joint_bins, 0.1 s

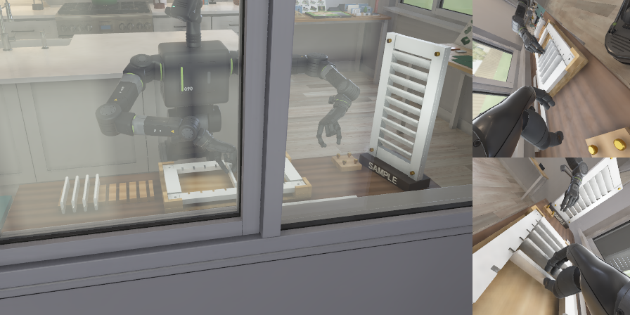R joints 72 31 -81 99 79 -40 -27, 479 40 850, 23 19 -95, 6 98 21, 10, tips 15 34 124, 24 60 125, 6 60 125, -10 43 56, -22 41 51. L joints 67 84 -67 88 126 -61 -100, 463 459 906, 42 5 -91, -12 99 0, 53, tips 15 -13 124, 24 -81 126, 6 -81 125, -10 -40 66, -22 -39 59. Torso joints 255. Base. Camera 1936 -357 1653, -86 25 -45, 27 96 1

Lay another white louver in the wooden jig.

131 134 131 131 136 123 124 56 128 128 128 128 128 128 128 128 128 128 128 129 129 127 130 128 128 128 128 128 128 128 142 128 128 128 128 128 128 128 128 128 128 128 128 128 128 128 128 128 128 128
